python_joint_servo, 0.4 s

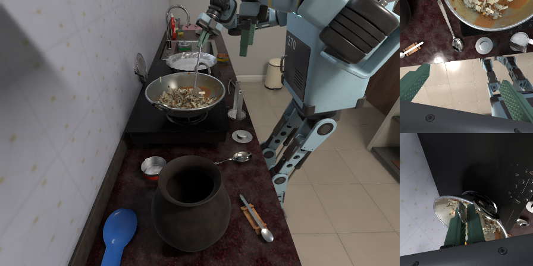R joints 75 35 -49 113 -115 87 -41, 496 -101 1140, 44 42 -80, -83 -15 -53, 5. L joints 123 54 -82 113 -66 109 -136, 361 257 1241, 0 1 -100, -35 -93 -1, 108. Torso joints 509. Base. Camera 520 945 1453, -1 -78 -62, -100 2 -1
right.servo_j([1.308, 0.609, -0.857, 1.980, -2.001, 1.513, -0.717])
right.gripper.move(0.005)
left.servo_j([2.142, 0.940, -1.435, 1.981, -1.151, 1.897, -2.379])
left.gripper.move(0.108)
torso.move(0.509)
base.move(0.000, 0.000, 0.000)

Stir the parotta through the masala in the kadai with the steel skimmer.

right.servo_j([1.385, 0.472, -0.905, 1.752, -2.053, 1.480, -0.784])
right.gripper.move(0.000)
left.servo_j([2.142, 0.941, -1.435, 1.980, -1.151, 1.896, -2.380])
